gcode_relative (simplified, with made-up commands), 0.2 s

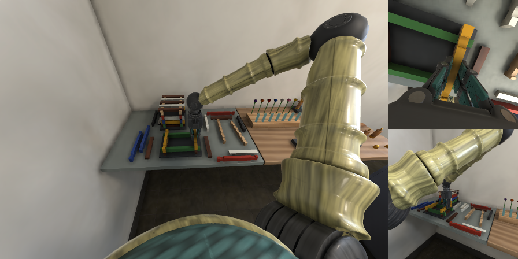R 627 -291 81, 0 -1 -100, -40 -92 0, 15. Base. Head -26 41. Camera 126 -38 621, 68 -33 -66, -44 -90 0

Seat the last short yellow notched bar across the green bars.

G91 G1 X0.3 Y-0.4 Z-6.8 A0.0 B0.0 C-0.3 S8.7
